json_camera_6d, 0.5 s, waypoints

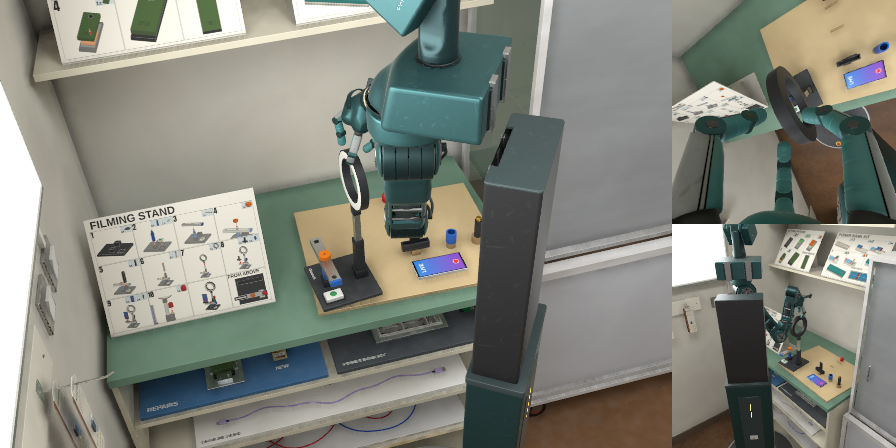R 39 -171 1695, -19 59 78, 74 61 -29, 49, tips 0 -32 153, 28 16 152, -28 16 152. Base. Camera 1375, -7 -77 -64
{"arm": {"position": [0.039, -0.171, 1.695], "rotation": [0.652, -0.521, 0.552, 0.735, 0.613, -0.290], "gripper": 0.049, "thumb": [0.000, -0.032, 0.153], "index": [0.028, 0.016, 0.152], "middle": [-0.028, 0.016, 0.152]}, "base": [0.000, 0.000, 0.000]}

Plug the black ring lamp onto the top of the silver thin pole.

{"arm": {"position": [0.033, -0.153, 1.719], "rotation": [0.651, -0.521, 0.553, 0.734, 0.616, -0.285], "gripper": 0.049, "thumb": [0.000, -0.032, 0.153], "index": [0.029, 0.016, 0.152], "middle": [-0.029, 0.016, 0.152]}, "base": [0.000, 0.000, 0.000]}
